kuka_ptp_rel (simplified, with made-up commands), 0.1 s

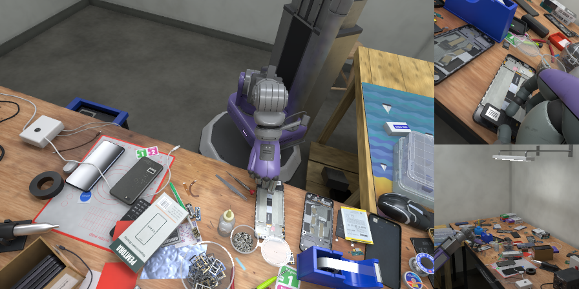R joints -55 124 94 8 -89 6, 345 504 15, -17 7 -98, 58 82 -4, 0, tips 17 33 105, 19 61 104, 7 32 72, -8 29 66, -17 31 58. Torso joints 146. Camera 661 742 601, -32 -54 -78, -90 42 8

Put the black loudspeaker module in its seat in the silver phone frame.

PTP_REL {A1 0.17, A2 -0.21, A3 1.0, A4 0.67, A5 -0.08, A6 -0.12}
